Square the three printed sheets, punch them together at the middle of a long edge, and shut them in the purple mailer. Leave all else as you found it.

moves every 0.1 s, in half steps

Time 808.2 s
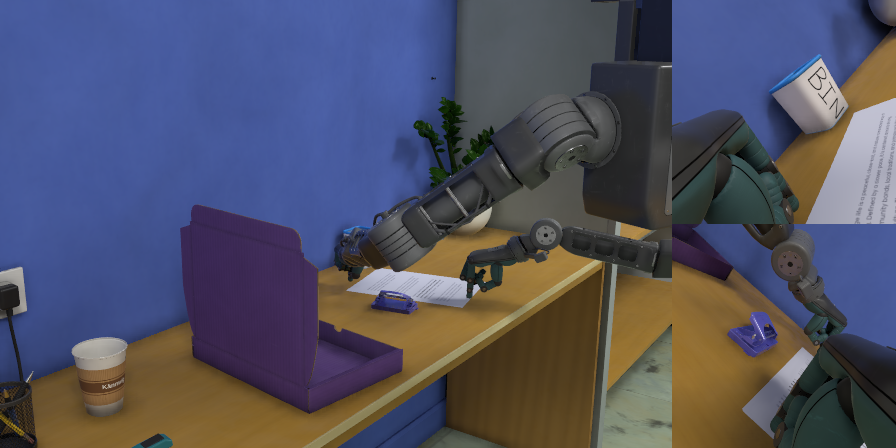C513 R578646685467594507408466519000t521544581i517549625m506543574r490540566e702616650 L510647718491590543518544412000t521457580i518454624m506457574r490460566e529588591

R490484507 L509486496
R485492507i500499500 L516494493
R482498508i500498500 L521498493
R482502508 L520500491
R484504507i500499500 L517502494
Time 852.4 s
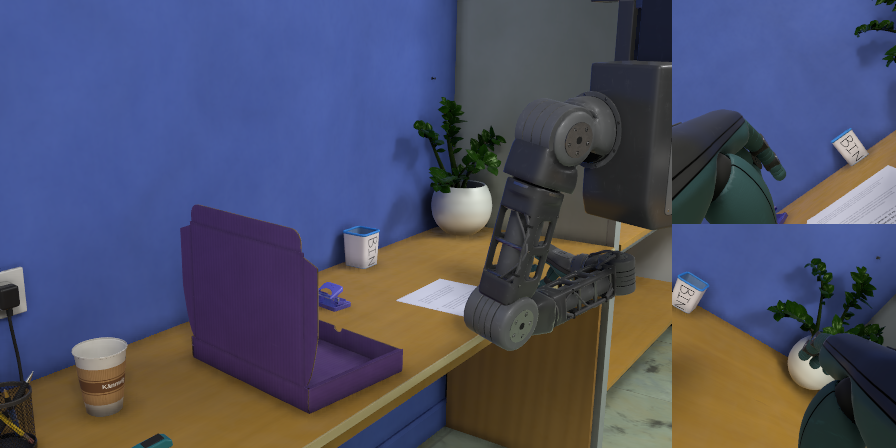C513 R653592731483597520437474573096t515463606i521630607m504631608r488630604e752586665 L604628659441564549548577458035t515488625i515420625m506457574r490460566e572618568

L554528478524496529500t500497500i500505500m501500500r500500499e565510484
L550530479523496527500t500502500i500497500m500500501r500500501e564508486
L547532483522498523500r500500501e564504491
L540542491517498519500e561502494
L533552496514498516500e562500500
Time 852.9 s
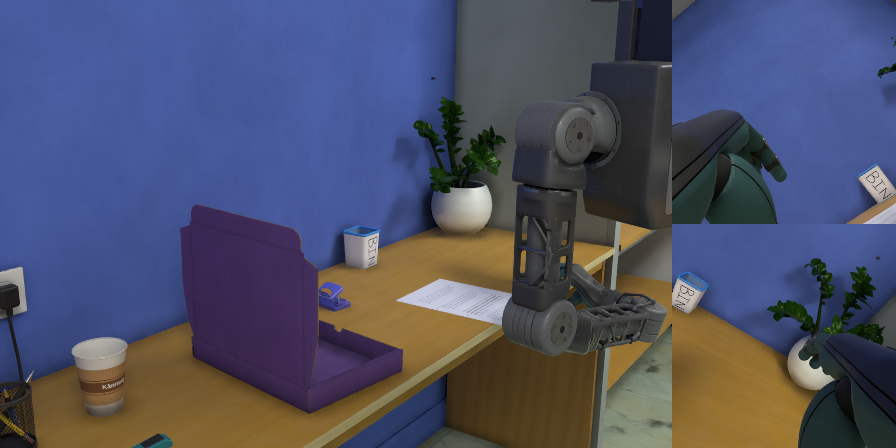C513 R653592731483597520437474573096t515463606i521630607m504631608r488630604e752586665 L615635655427539557531592476033t515486624i515420625m506457574r490460566e588619566

L524564504e552498514
L516570510e542498525
L506570517500500500500e530496537
L498562521
L486542522
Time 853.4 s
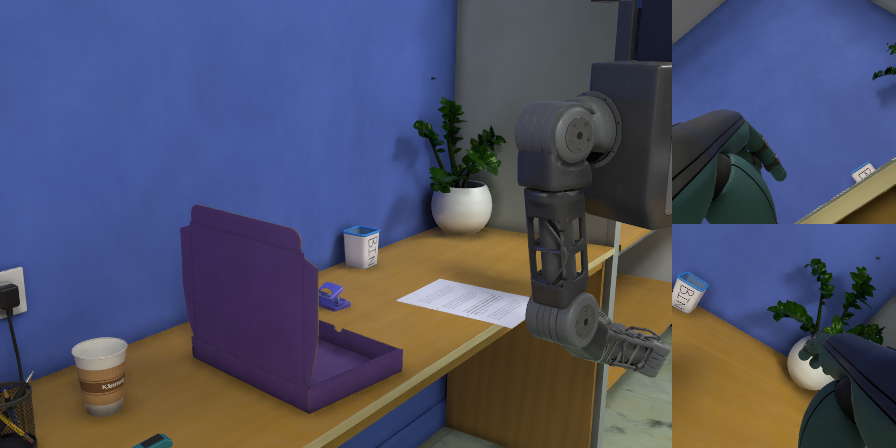C513 R653592731483597520437474573096t515463606i521630607m504631608r488630604e752586665 L619650657425533558526594479033t515487624i515420625m506457574r490460566e599619572

L474522525
L466508527
L460500529
L461498531
L462500528
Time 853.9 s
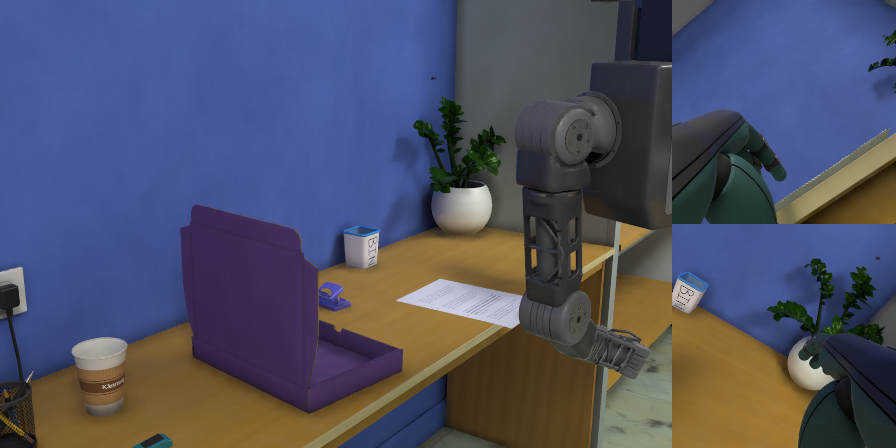C513 R653592731483597520437474573096t515463606i521630607m504631608r488630604e752586665 L611654665425534557527594479033t515487624i515420625m506457574r490460566e596619576

L478500519
hold
L500500500
hold
hold
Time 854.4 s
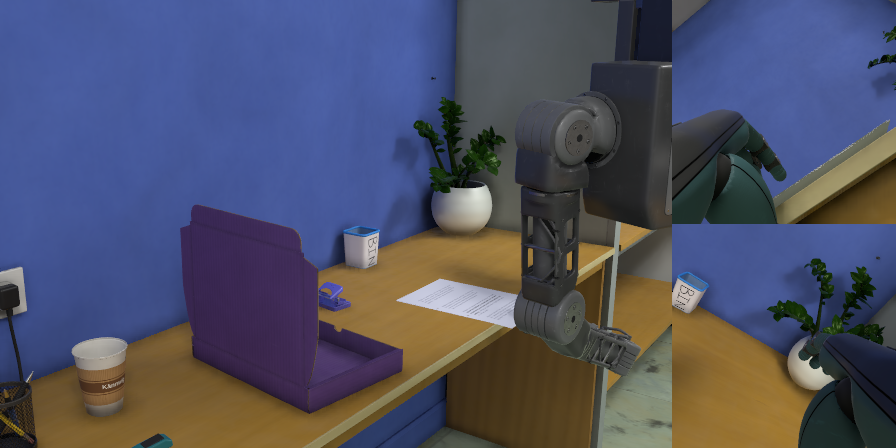C513 R653592731483597520437474573096t515463606i521630607m504631608r488630604e752586665 L608654667426534558527594479033t515487624i515420625m506457574r490460566e594619577

Lt500494500i500505500
hold
Lt500494500i500505500
Lt500496500i500505500
Lt500496500
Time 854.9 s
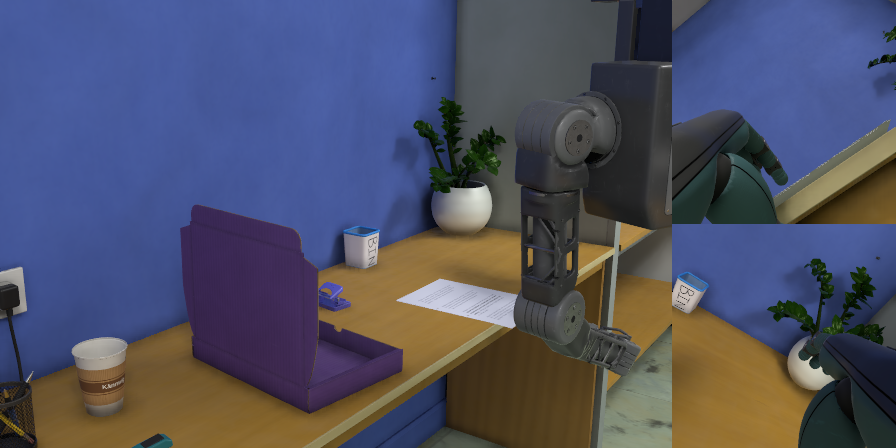C513 R653592731483597520437474573096t515463606i521630607m504631608r488630604e752586665 L608654667426534557527594479025t515481624i516425625m506457574r490460566e594619577

Lt500496500i500504500
Lt499496500i499504500
Lt499496500i499504500
Lt500496500i500505500
Lt500495500i500505500
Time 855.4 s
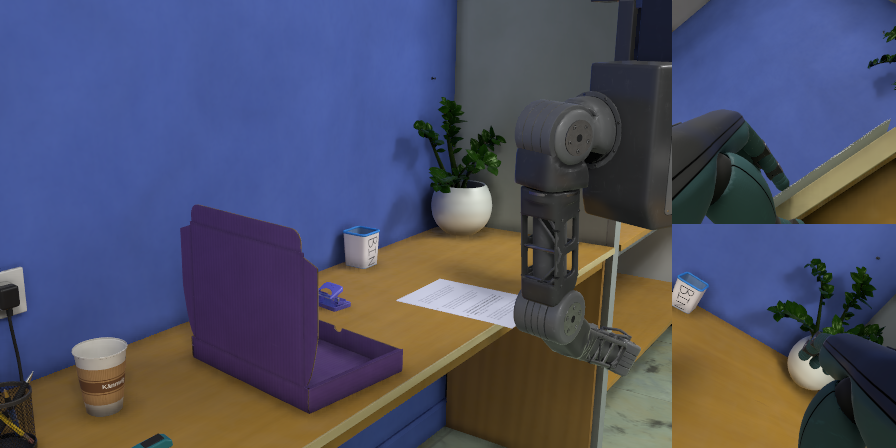C513 R653592731483597520437474573096t515463606i521630607m504631608r488630604e752586665 L608654667426534557527594479015t515475624i515431625m506457574r490460566e594619577

Lt500495500i500505500
Lt500495500i500505500
Lt500496500i500505500
Lt500495500i500506500
Lt500495500i501506500
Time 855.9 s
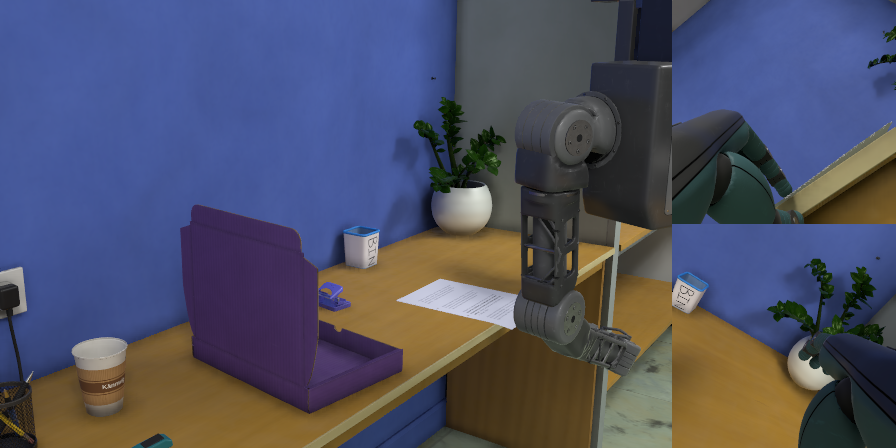C513 R653592731483597520437474573096t515463606i521630607m504631608r488630604e752586665 L608654667426534557527594479004t515467625i515439626m506457574r490460566e594619577

Lt500495500i501506500
Lt500495500i501506500
Lt500495500i501506500
Lt500495500i501507499
Lt500495500i501508498
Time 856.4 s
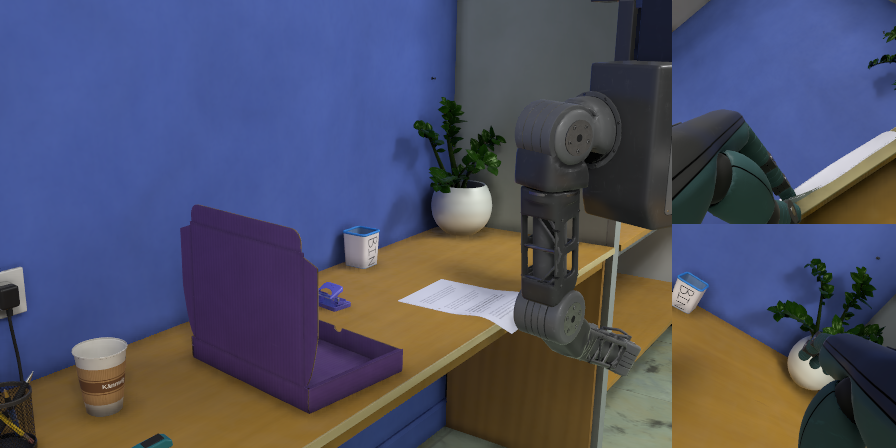C513 R653592731483597520437474573096t515463606i521630607m504631608r488630604e752586665 L608654667426534557527594479000t515461625i517446626m506457574r490460566e594619577

Lt500493500
Li500503499
Lt501491497i501508498m500500499
Lt502483494i503517494m500500497r500500497
Lt502478492i504522491
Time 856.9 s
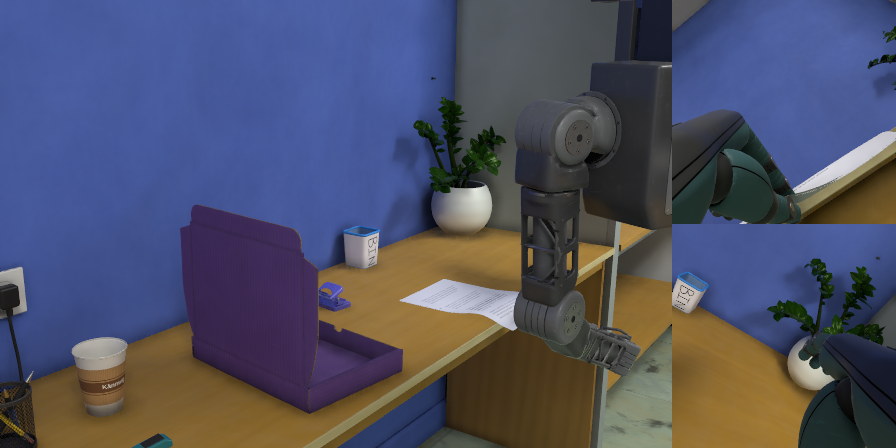C513 R653592731483597520437474573096t515463606i521630607m504631608r488630604e752586665 L608654667426534557527594479000t515461626i517447626m506457573r490460565e594619577

Lm501500497r500500497
Lm501500497r500500497
Lm500500497
Lm500500497r500500497
Lm500500497r500499497
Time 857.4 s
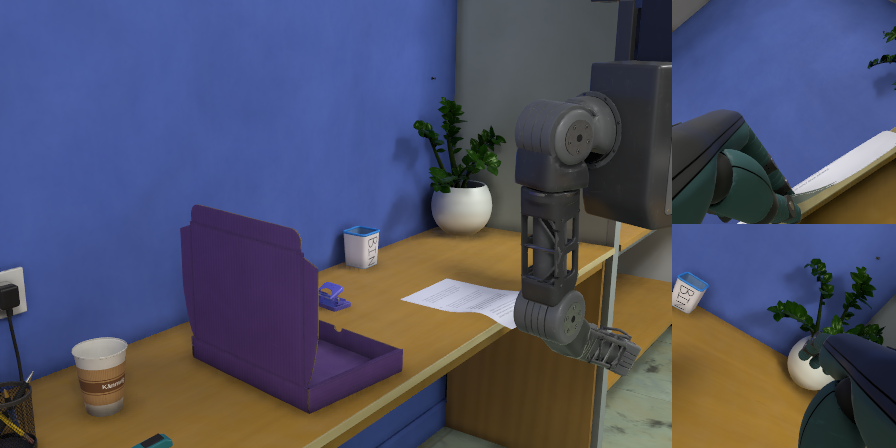C513 R653592731483597520437474573096t515463606i521630607m504631608r488630604e752586665 L608654667426534557527594479000t515460626i516447626m506457568r490460561e594619577

Lm500500497
L500496500m500500497r500499497
L498482501m500500497r500499498
L497466503m500499498
L494456505m500499498r500499499
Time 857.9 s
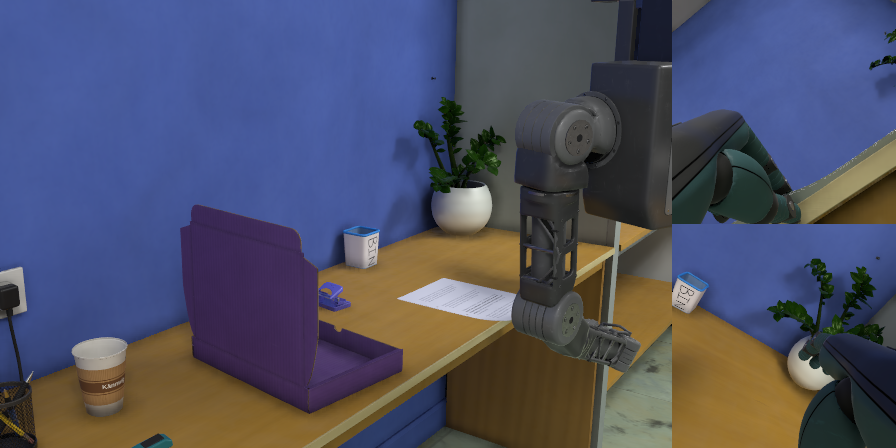C513 R653592731483597520437474573096t515463606i521630607m504631608r488630604e752586665 L608651667426534557527594479000t515460626i516447626m506456564r490458557e592619576

L493450508m500499499r500499499
L487440510m500499499e477502484
L482426515
L476418520
L472414521
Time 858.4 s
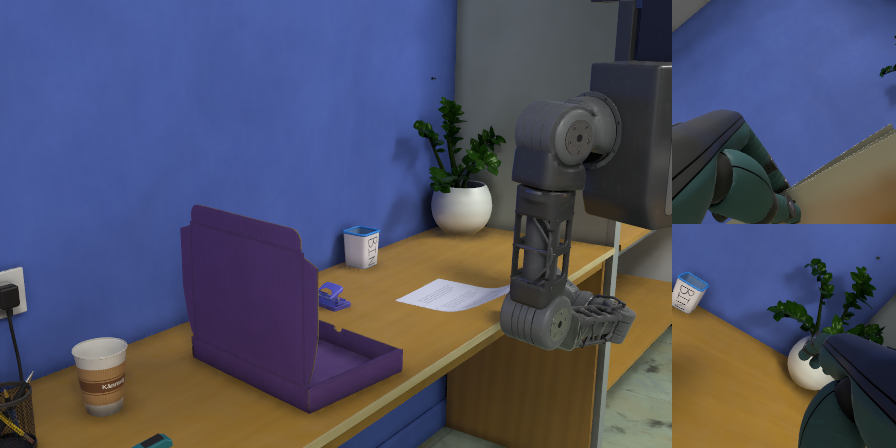C513 R653592731483597520437474573096t515463606i521630607m504631608r488630604e752587665 L604634670426534557527594479000t515460626i516447626m506455563r490457556e586619572

L470414525
L471414522
L472414521
L472414520
L471412518
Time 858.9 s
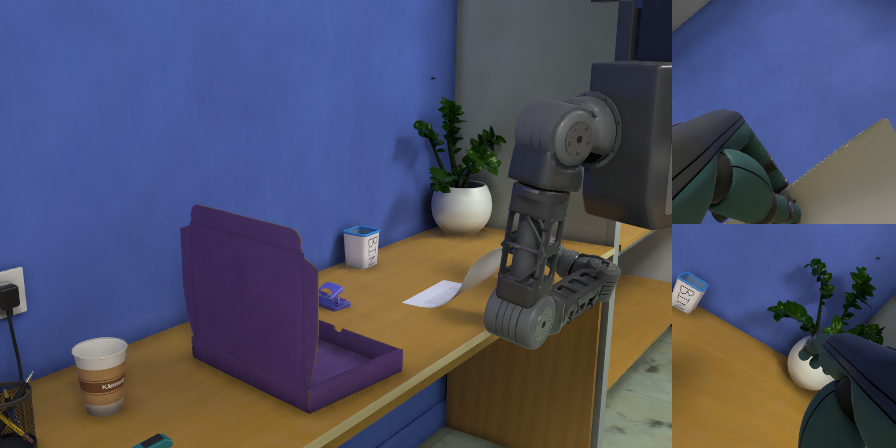C513 R653592731483597520437474573096t515463606i521630607m504631608r488630604e752586665 L597613676426534557527594479000t515460626i516447626m506455563r490457556e579619573

L469412514
L468412512
L467414510
L468412508e481494517
L468412508e483494521
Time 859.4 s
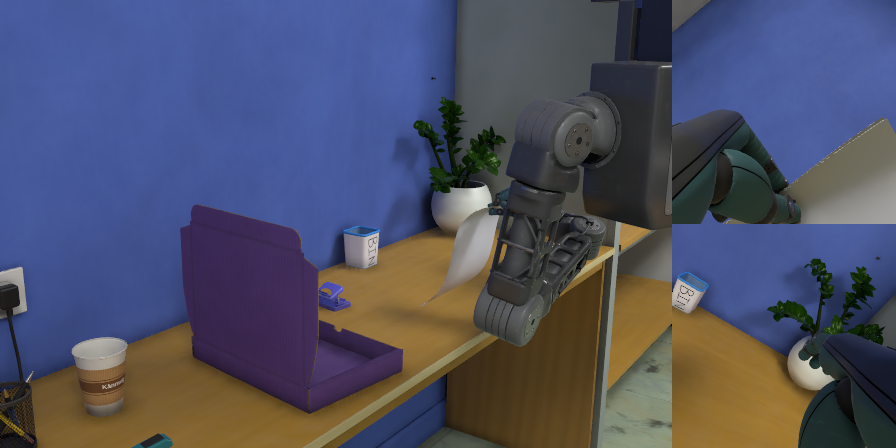C513 R653592731483597520437474573096t515463606i521630607m504631608r488630604e752586665 L589593678426534558527594479000t515460626i516447626m506455563r490457556e575618575

L468410508e487494524
L468412508e492496526
L468412508e494494529
L470418507e496494530
L480444505e497494523
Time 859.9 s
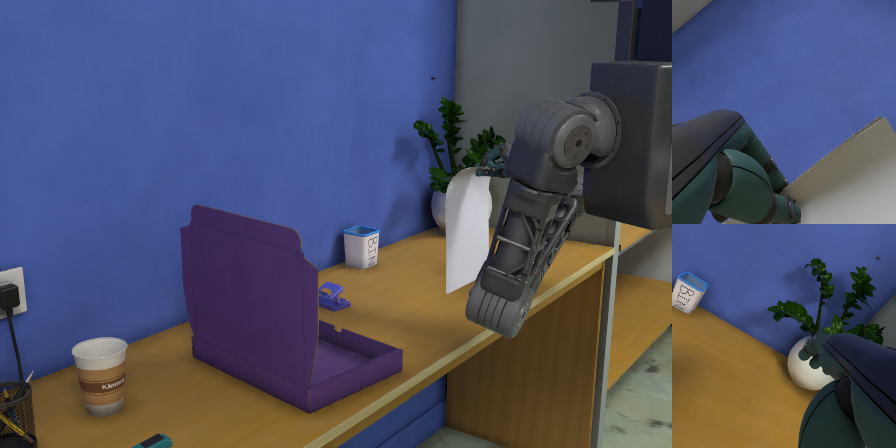C513 R653592731483597520437474573096t515463606i521630607m504631608r488630604e752586665 L581569680426534558527594479000t515460626i516447626m506455563r490457556e572616582

hold
hold
hold
hold
hold
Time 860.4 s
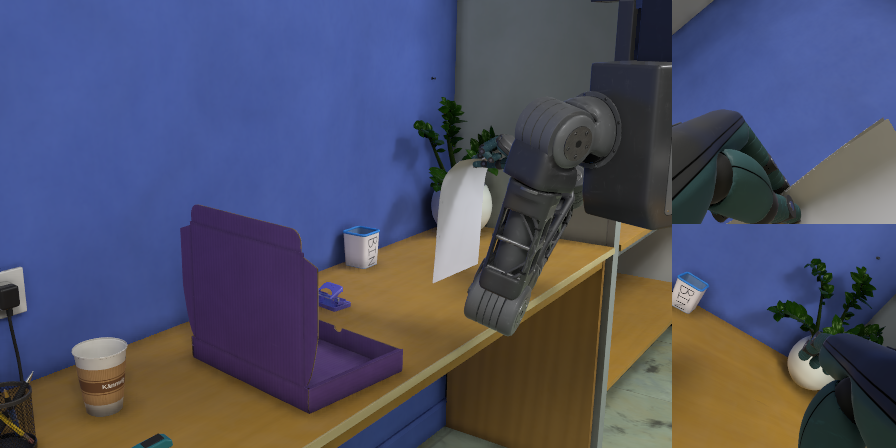C513 R653592731483597520437474573096t515463606i521630607m504631608r488630604e752586665 L580567680426534558527594479000t515460626i516447626m506455563r490457556e572616583

hold
hold
hold
hold
hold
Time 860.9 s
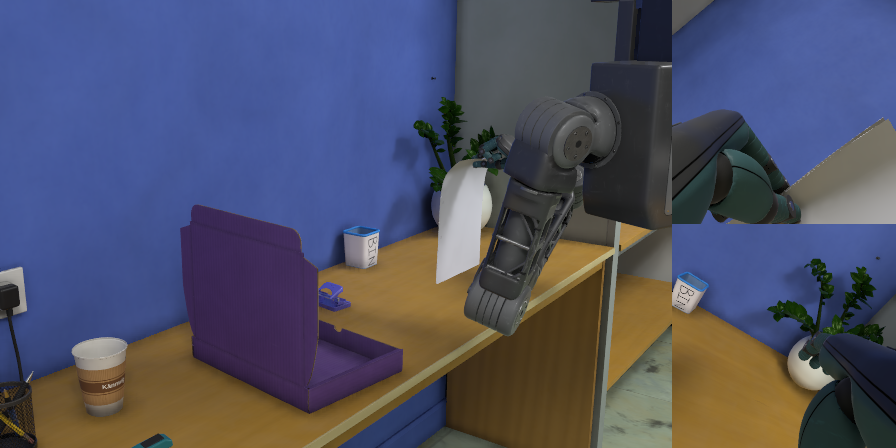C513 R653592731483597520437474573096t515463606i521630607m504631608r488630604e752586665 L580567680426534558527594479000t515460626i516447626m506455563r490457556e572616583

hold
hold
hold
B500500501
B500500503
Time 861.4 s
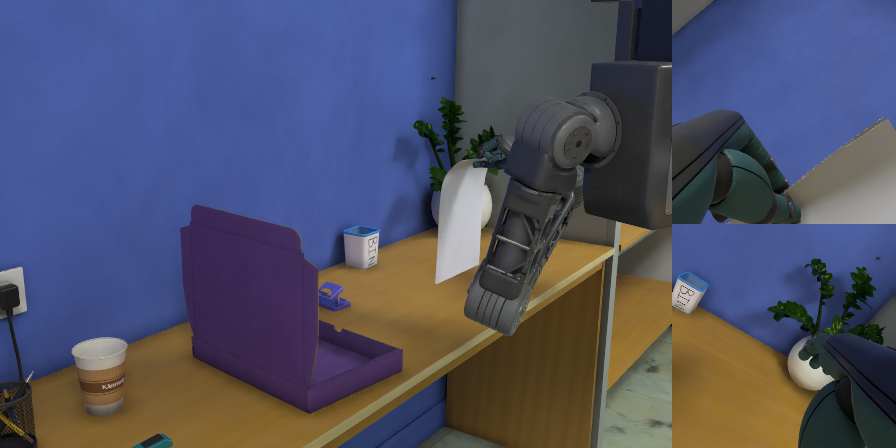C513 R653592731483597520437474573096t515463606i521630607m504631608r488630604e752586665 L579567680426534558527594479000t515460626i516447626m506455563r490457556e572616583

B500500506
B500500508
B500500511
B500500513
B500500515
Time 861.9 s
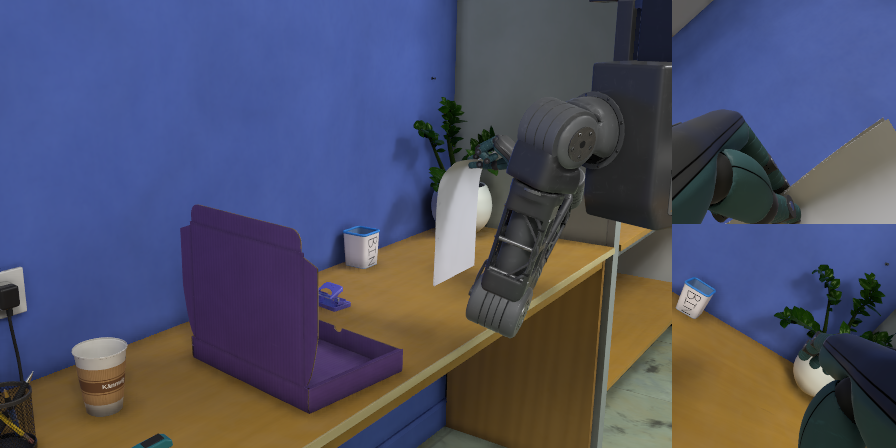C513 R648592731483597519434474571096t515463606i521630607m504631608r488630604e749586669 L576567678424534555527594480000t515460626i516447626m506455563r490457556e572616580

B500500516
B500500517
B500500518
B500500519
B500500519
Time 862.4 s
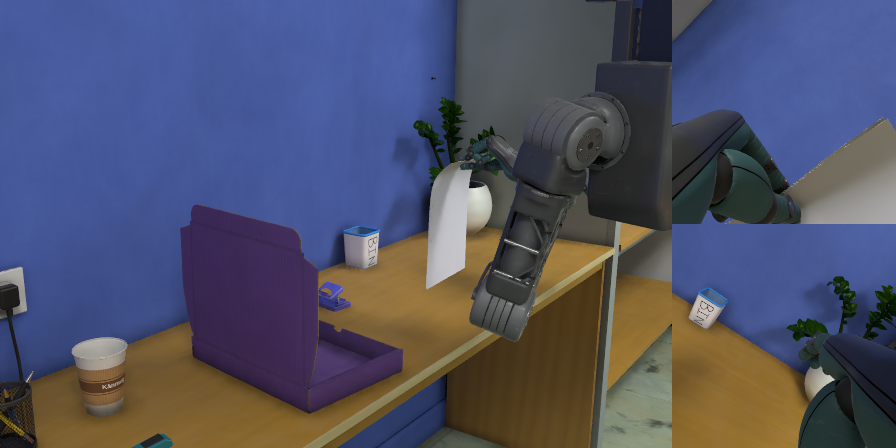C513 R639592731481597518430474566096t515463606i521630607m504631608r488630604e744586675 L571567673420534550529594482000t515460626i516447626m506455563r490457556e573616576

B500500518
B500500516
B500500515
B500500513
B500500512
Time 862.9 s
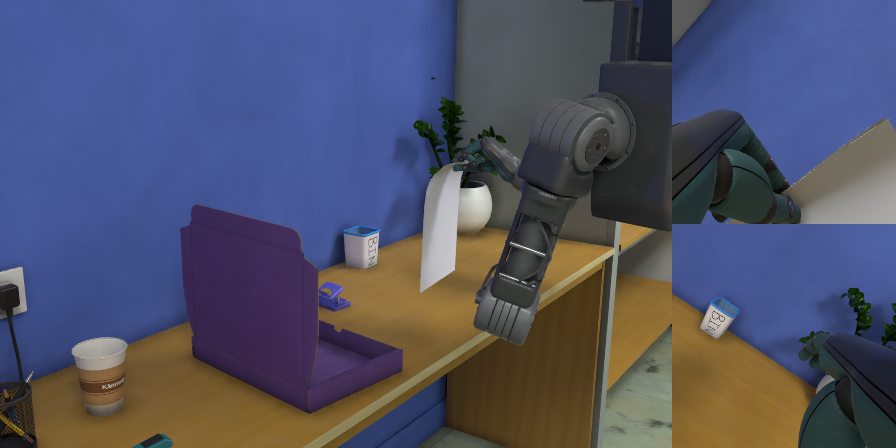C513 R632592731481597517427474563096t515463606i521630607m504631608r488630604e739586680 L567567669418534546529594483000t515460626i516447626m506455563r490457556e574616572

B500500509
B500500507
hold
B500500502
B500500502
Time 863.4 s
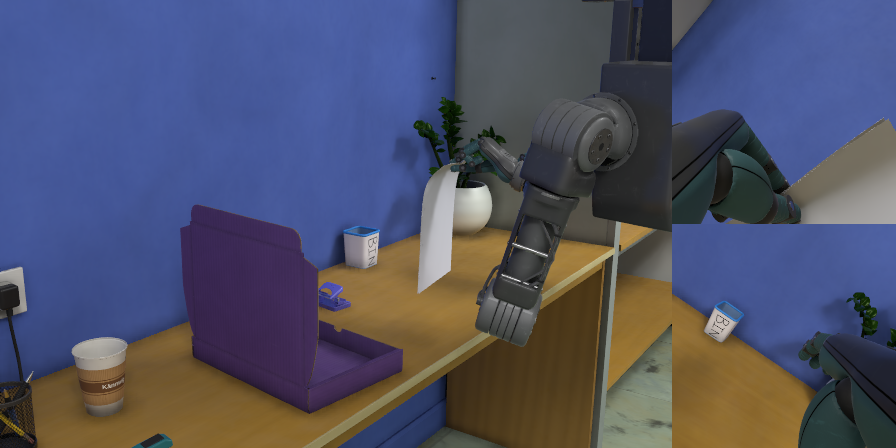C513 R629592730480597517425474561096t515463606i521630607m504631608r488630604e738586682 L565567667417534544530594484000t515460626i516447626m506455563r490457556e574616570

B500500504
B500500506
B500500508
B500500511
B500500513
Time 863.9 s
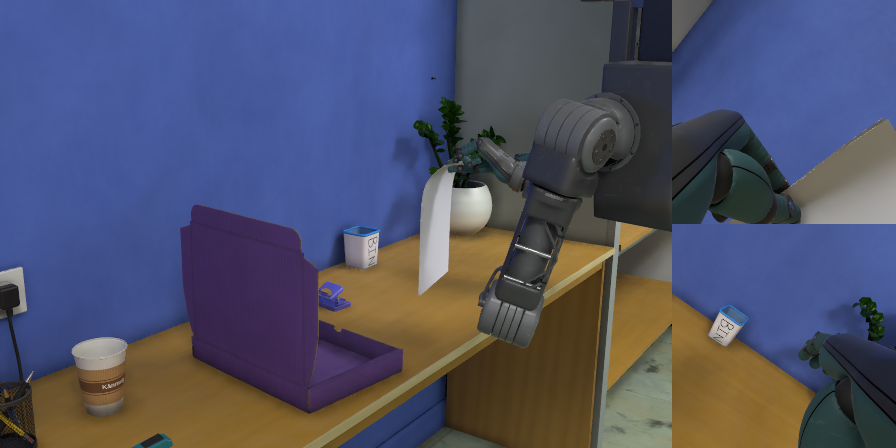C513 R626592730480597516424474560096t515463606i521630607m504631608r488630604e736586684 L564567666416534543530594484000t515460626i516447626m506455563r490457556e575616568

B500500515
B500500516
B500500517
B500500518
B500500518
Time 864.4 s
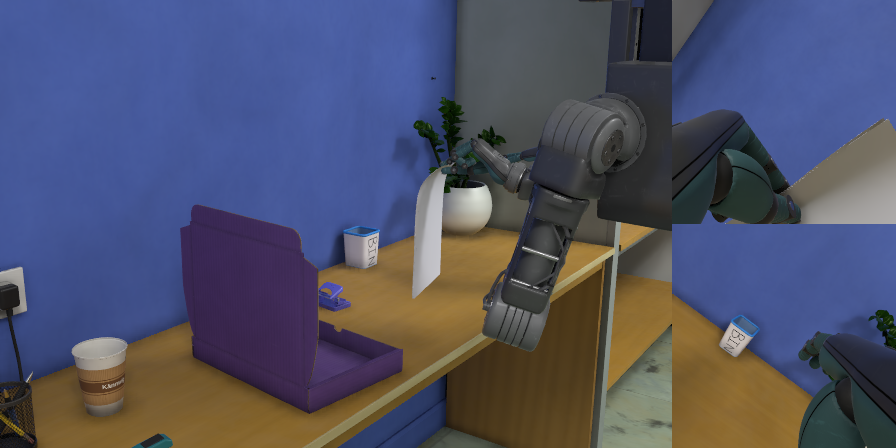C513 R618592728479597515420474555096t515463606i521630607m504631608r488630604e730586688 L559567660414534537531594486000t515460626i516447626m506455563r490457556e576616564

B500500518
B500500518
B500500519
B500500518
B500500517
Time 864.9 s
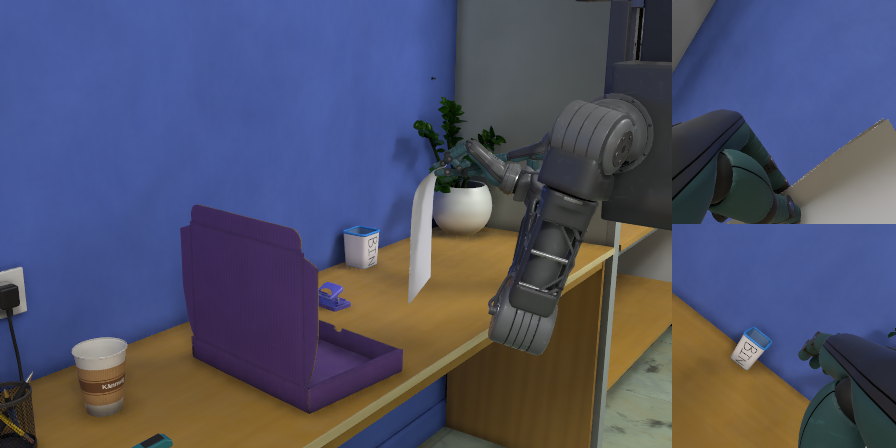C513 R609592726478597514417474550096t515463606i521630607m504631608r488630604e724586693 L555567654411534532532594488000t515460626i516447626m506455563r490457556e578616560

B500500515
B500500513
B500500511
B500500509
B500500507
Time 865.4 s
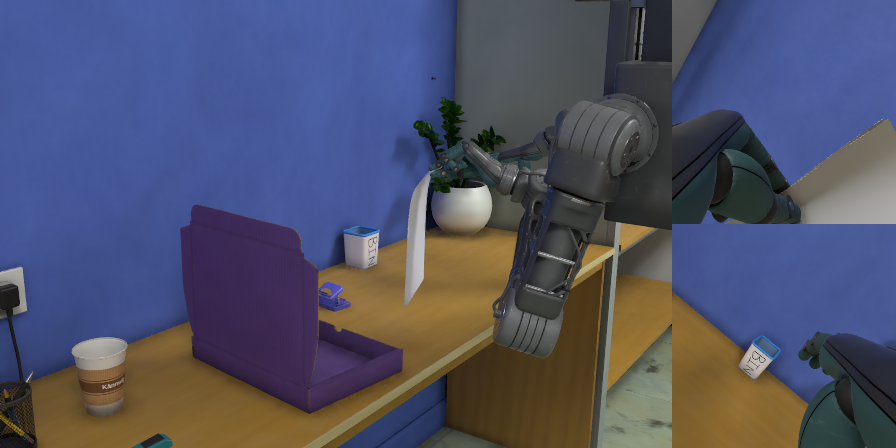C513 R603592724477597513415474546096t515463606i521630607m504631608r488630604e719586697 L552567650410534528532594489000t515460626i516447626m506455563r490457556e579616557

B500500505
hold
B500500502
B500500504
B500500508
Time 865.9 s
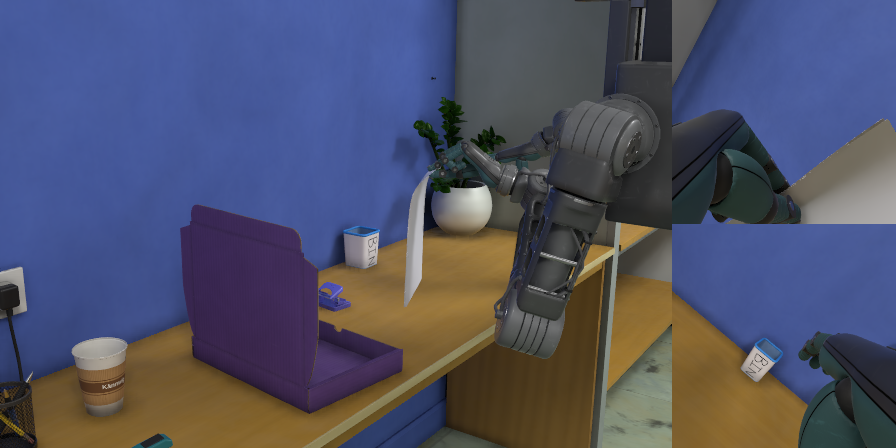C513 R602592724477597512415474545096t515463606i521630607m504631608r488630604e718586698 L551567649410534527533594490000t515460626i516447626m506455563r490457556e580616556

B500500512
B500500515
B500500516
B500500517
B500500517
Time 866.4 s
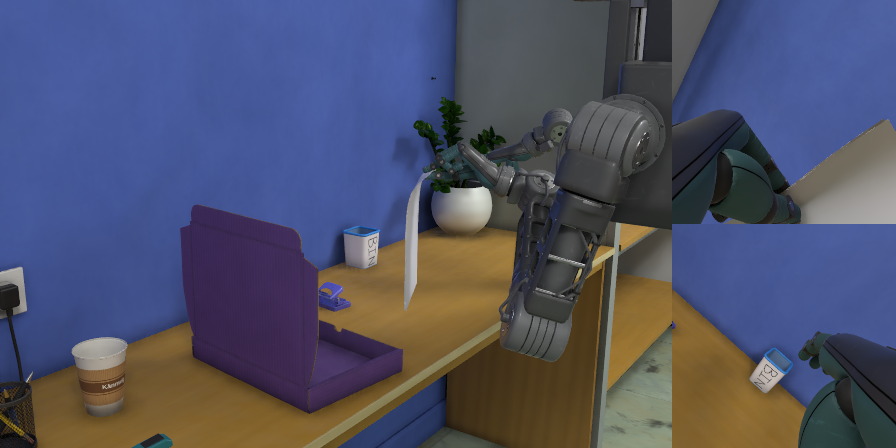C513 R595592721477597511413474541096t515463606i521630607m504631608r488630604e712586701 L549567645409534523533594491000t515460626i516447626m506455563r490457556e581616552

B500500516
B500500513
B500500510
B500500506
hold
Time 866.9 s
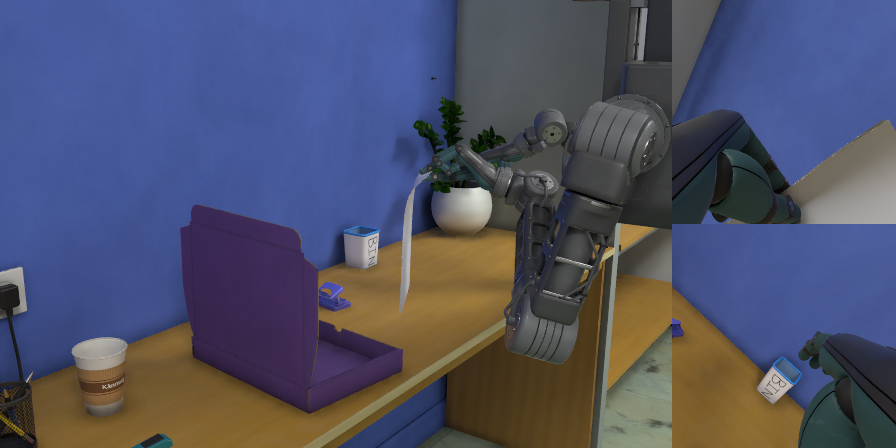C513 R590592719476597510411474537096t515463606i521630607m504631608r488630604e707586703 L546567640408534519533594493000t515460626i516447626m506455563r490457556e583616550

hold
hold
hold
hold
hold
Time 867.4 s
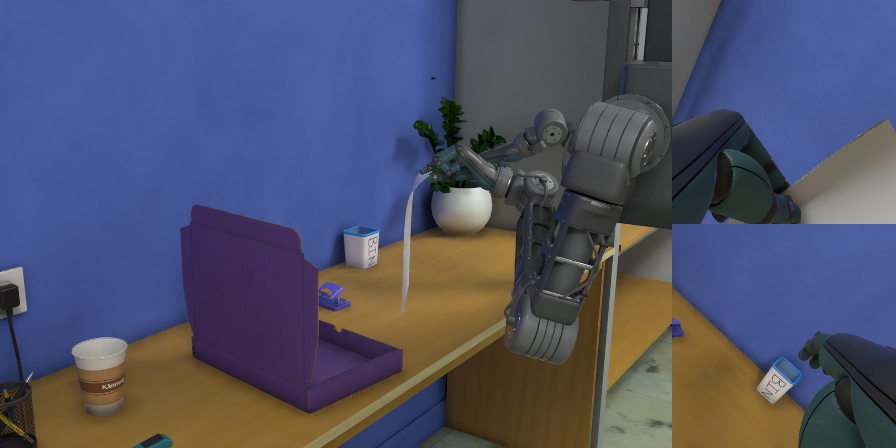C513 R590592719476597510411474537096t515463606i521630607m504631608r488630604e707586703 L546567640408534519533594493000t515460626i516447626m506455563r490457556e583616550

hold
hold
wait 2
L471500474500510500500
L439500449500518500500
L420500431500524500500
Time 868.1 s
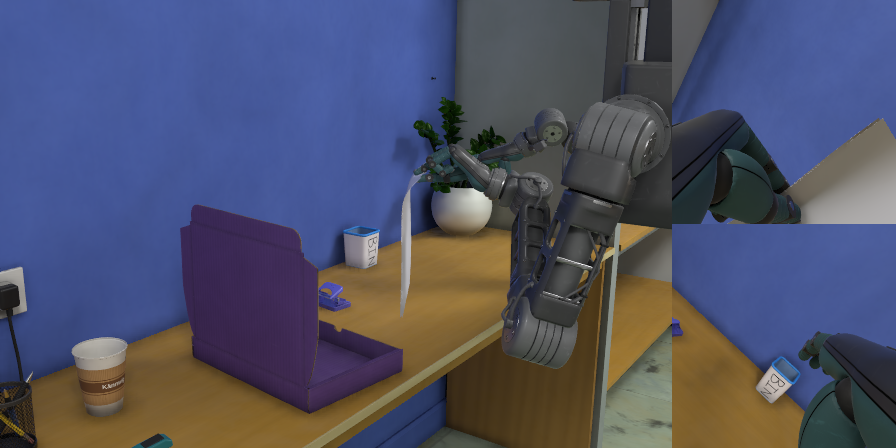C513 R590592719476597510411474537096t515463606i521630607m504631608r488630604e707586703 L541567636409534524533594491000t515460626i516447626m506455563r490457556e579615541

L423500432500524500500
L426498435500524500500e442442368
L425498433499524498500e445424365
L423498432501524497500e451406364
L423498432502522499500e460390369
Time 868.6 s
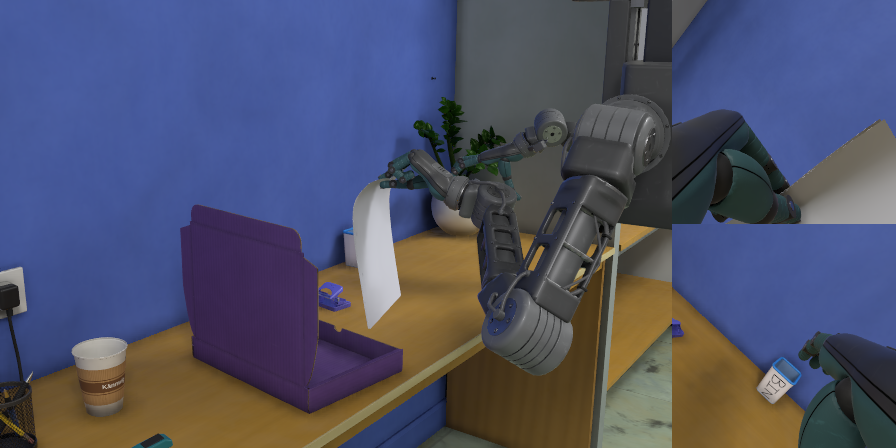C513 R590592719476597510411474537096t515463606i521630607m504631608r488630604e707587703 L523567620417534543531594484000t515460626i516447626m506455563r490457556e566600508

L423496432500522500500e468374376
L421496433500522500500e474358389
L424496434500522500500
L425498437500522500500
L428498449500520500500
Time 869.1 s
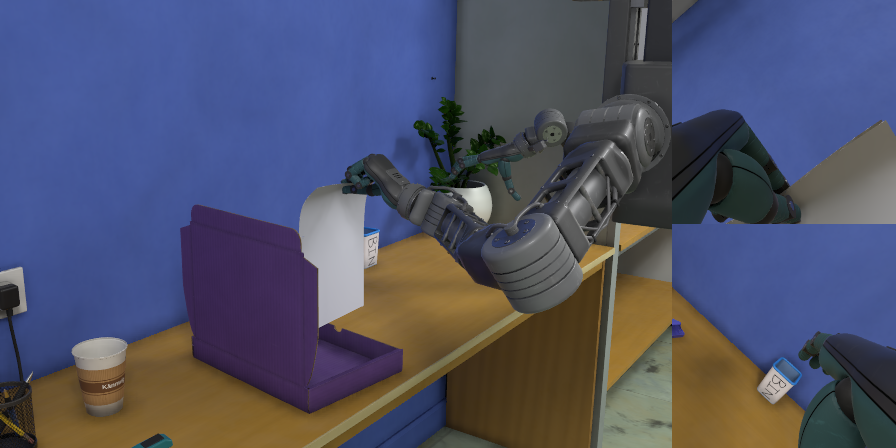C513 R590592719476597510411474537096t515463606i521630607m504631608r488630604e707586703 L505566605427534559527594478000t515460626i516447626m506455563r490457556e560564482

L430496462502518499500e498424477
L433498473502514499500e508482490
L439504482500508500500
L446502496500504500500
L444502503
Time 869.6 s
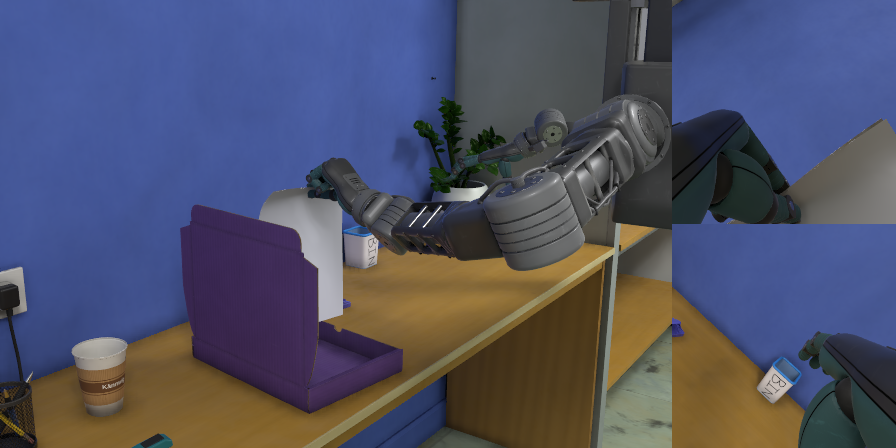C513 R590592719476597510411474537096t515463606i521630607m504631608r488630604e707587703 L489567599434535567524594475000t515460626i516447626m506455563r490457556e558553479

L445504510
L448508515500500500500
L449508519
L447506520
L462504513
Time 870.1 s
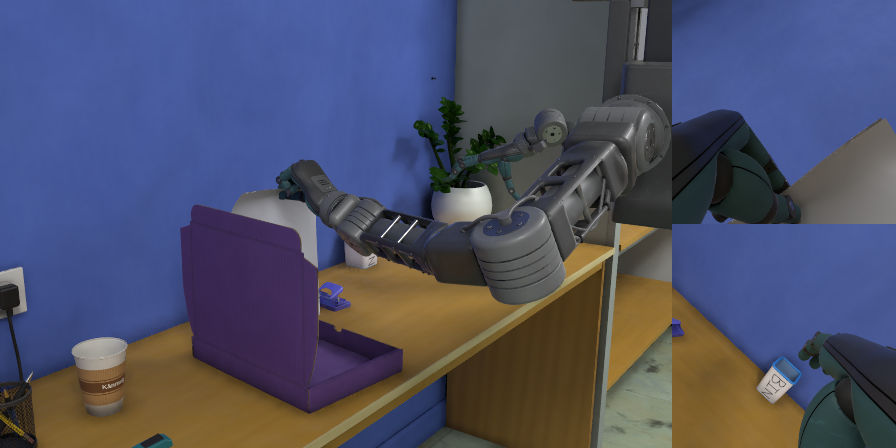C513 R590592719476597510411474537096t515463606i521630607m504631608r488630604e707586703 L477568603434534567524594476000t515461626i516447626m506455563r490457556e556567486

hold
hold
hold
L500500500
hold
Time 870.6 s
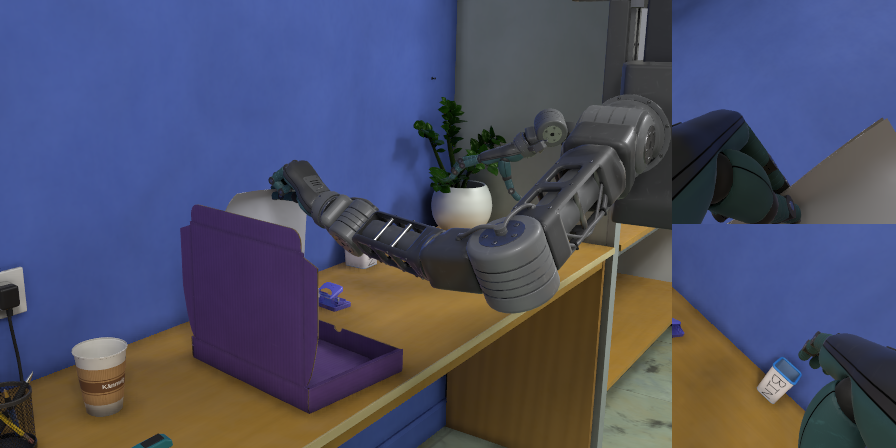C513 R590592719476597510411474537096t515463606i521630607m504631608r488630604e707586703 L474568604434534567524594475000t515461626i516447626m506455563r490457556e555569488

hold
hold
hold
hold
hold
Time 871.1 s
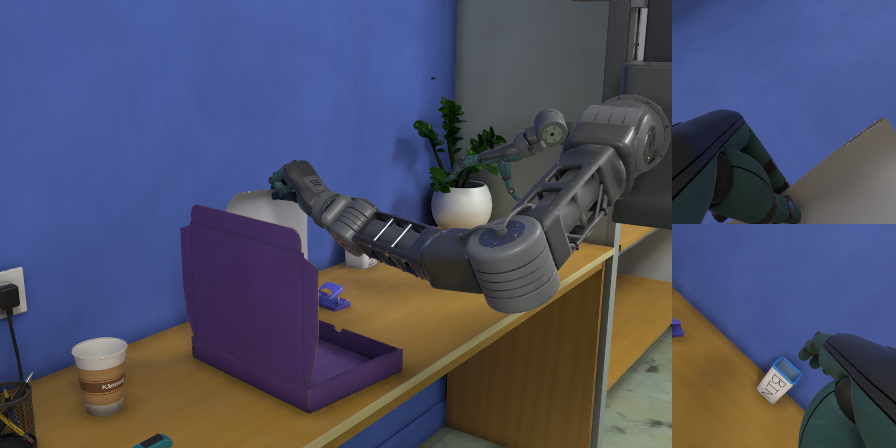C513 R590592719476597510411474537096t515463606i521630607m504631608r488630604e707587703 L474568604434534567524594476000t515461626i516447626m506455563r490457556e555569488

hold
hold
hold
hold
hold
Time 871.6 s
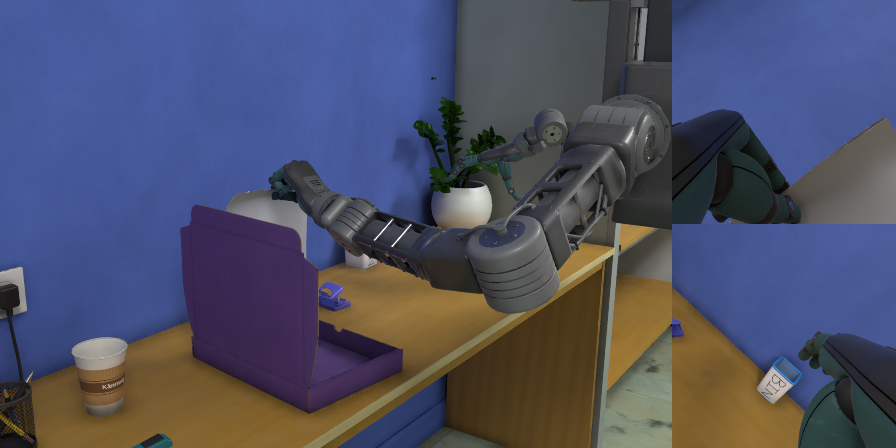C513 R590592719476597510411474537096t515463606i521630607m504631608r488630604e707587703 L474568604434534567524594476000t515461626i516447626m506455563r490457556e555569488

hold
hold
hold
hold
hold
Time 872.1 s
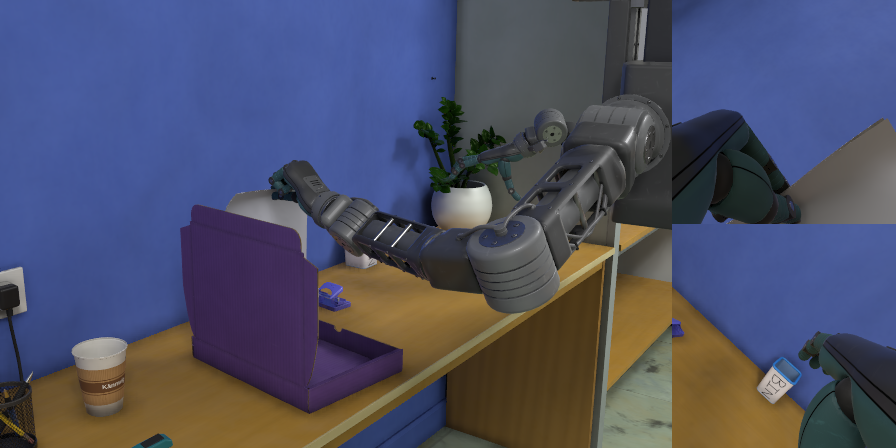C513 R590592719476597510411474537096t515463606i521630607m504631608r488630604e707587703 L474568604434534567524594476000t515461626i516447626m506455563r490457556e555569488

hold
hold
L489518509e497516512
L480534520
L475546527
L477544526
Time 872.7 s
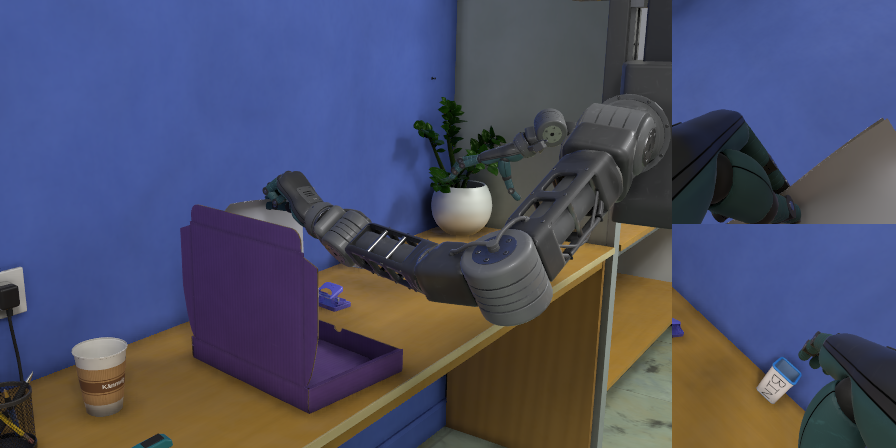C513 R590592719476597510411474537096t515463606i521630607m504631608r488630604e707586703 L470575608434534567524594476000t515461626i516447626m506455563r490457556e555575492

L480544520
L486542513
L499538498
L513536485
L527534472
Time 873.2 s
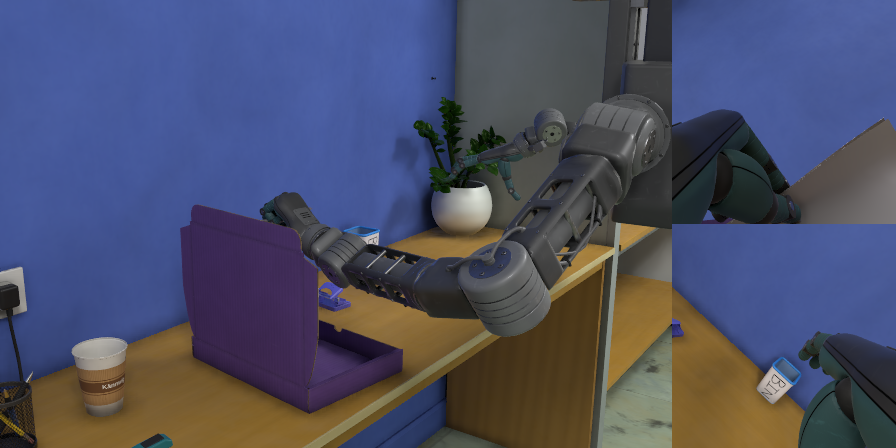C513 R590592719476597510411474537096t515463606i521630607m504631608r488630604e707586703 L469584609434534567524594476000t515461626i516447626m506455563r490457556e555580496

L532532468
L533532465
L532532468499502498500
L530534469497502497500
L530534469496500495500
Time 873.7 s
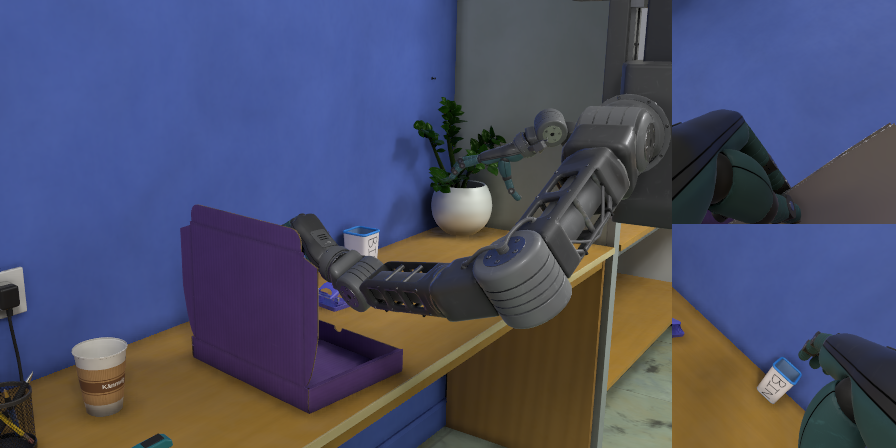C513 R590592719476597510411474537096t515463606i521630607m504631608r488630604e707586703 L477593600435536567525593474000t515460626i516447626m506455563r490457556e559575488

L530536469496500495500
L528538470496500495500
L529538471494500496500
L529538471494500496500
L527540472493500494500
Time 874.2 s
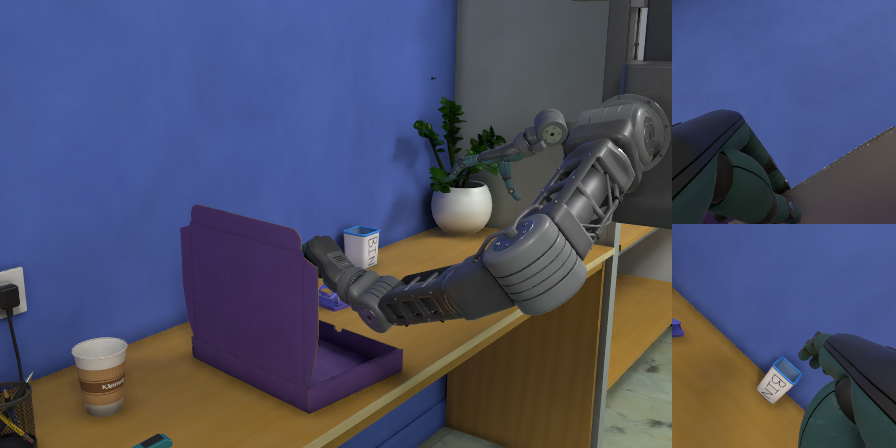C513 R590592719476597510411474537096t515463606i521630607m504631608r488630604e707586703 L485602592436541565529591470000t515460626i516447626m506455563r490457556e561568483

L523542474494500492500
L522544477492500493500
L522544477491500491500
L523546478490500492500
L520546477490500492500
